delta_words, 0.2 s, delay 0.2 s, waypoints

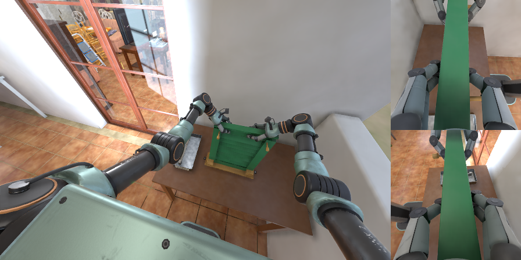R 303 572 453, -74 63 25, 31 -1 95, 14, tips 0 -14 145, 12 17 146, -12 17 145. L 192 575 487, 68 70 -21, -30 1 -95, 14, tips 0 14 145, 12 -18 146, -12 -17 146. Base. Head 17 50. Camera 981, 0 76 64, 100 0 0

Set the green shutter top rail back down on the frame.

R down 21 near 1 tipnear 1 close 14t500519491i500482493m500485495 L down 17 away 1 ccw 1 tipleft 1 close 14t500479490i500518493m500517493 B500500500
